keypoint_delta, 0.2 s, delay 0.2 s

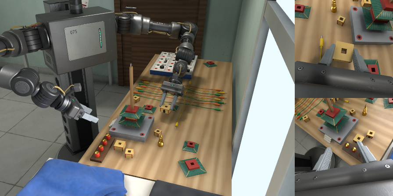R -222 601 877, 65 67 37, 50 -1 -87, 66. L 101 692 1094, -34 67 -66, -88 0 47, 45. Base. Camera 762, 0 51 86, 100 -1 0

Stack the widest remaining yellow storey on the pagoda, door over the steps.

R500500500 L485421455477497531443497518 B500500500
